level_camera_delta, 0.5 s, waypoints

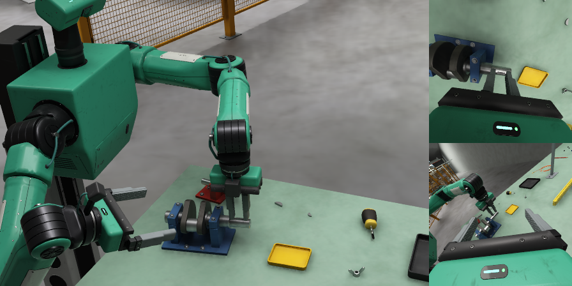R -172 649 920, 79 29 55, 49 24 -84, 110. L -15 828 1146, 0 100 0, 97 0 -25, 23. Camera 918, -4 48 87, 100 9 0

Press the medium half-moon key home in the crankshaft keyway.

R500501500500500500500 L499502499500500500490
